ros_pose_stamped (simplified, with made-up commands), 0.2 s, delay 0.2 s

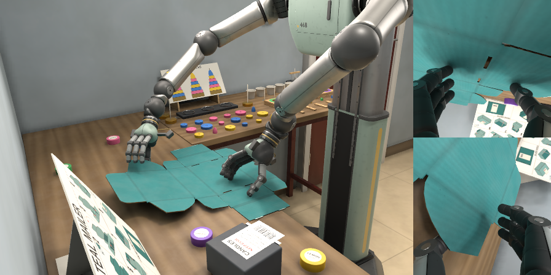R 756 -118 55, 52 63 -57, 36 44 82, 53, tips 0 -37 145, 23 34 147, 0 34 146, -23 34 146. L 519 120 26, 69 -1 -72, -12 98 -13, 92, tips 0 56 145, 23 -55 146, 0 -54 146, -23 -54 146. Base. Camera 1043 947 566, -42 -83 -37, -88 47 -5
right_pose: {position: {x: 0.7555, y: -0.1181, z: 0.0547}, orientation: {x: 0.298, y: 0.835, z: 0.435, w: 0.157}}
right_gripper: {position: 0.0531}
right_thumb: {thumb_x: 0.0000, thumb_y: -0.0370, thumb_z: 0.1453}
right_index: {index_x: 0.0230, index_y: 0.0340, index_z: 0.1469}
right_middle: {middle_x: 0.0000, middle_y: 0.0338, middle_z: 0.1462}
right_ring: {ring_x: -0.0230, ring_y: 0.0338, ring_z: 0.1462}
left_pose: {position: {x: 0.5192, y: 0.1202, z: 0.0262}, orientation: {x: -0.079, y: 0.925, z: -0.039, w: 0.371}}
left_gripper: {position: 0.0921}
left_thumb: {thumb_x: 0.0000, thumb_y: 0.0557, thumb_z: 0.1445}
left_index: {index_x: 0.0230, index_y: -0.0545, index_z: 0.1461}
left_middle: {middle_x: 0.0000, middle_y: -0.0540, middle_z: 0.1465}
left_ring: {ring_x: -0.0230, ring_y: -0.0543, ring_z: 0.1462}
base: {forward: 0.0000, left: 0.0000, turn_left: 0.000}

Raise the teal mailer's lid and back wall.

right_pose: {position: {x: 0.7551, y: -0.1160, z: 0.0597}, orientation: {x: 0.281, y: 0.840, z: 0.434, w: 0.162}}
right_gripper: {position: 0.0510}
right_thumb: {thumb_x: 0.0000, thumb_y: -0.0340, thumb_z: 0.1443}
right_index: {index_x: 0.0230, index_y: 0.0338, index_z: 0.1464}
right_middle: {middle_x: 0.0000, middle_y: 0.0342, middle_z: 0.1462}
right_ring: {ring_x: -0.0230, ring_y: 0.0342, ring_z: 0.1462}
left_pose: {position: {x: 0.5177, y: 0.1194, z: 0.0152}, orientation: {x: -0.081, y: 0.927, z: -0.045, w: 0.364}}
left_gripper: {position: 0.0927}
left_thumb: {thumb_x: 0.0000, thumb_y: 0.0555, thumb_z: 0.1449}
left_index: {index_x: 0.0230, index_y: -0.0538, index_z: 0.1465}
left_middle: {middle_x: 0.0000, middle_y: -0.0543, middle_z: 0.1464}
left_ring: {ring_x: -0.0230, ring_y: -0.0540, ring_z: 0.1462}
base: {forward: 0.0001, left: 0.0000, turn_left: 0.000}
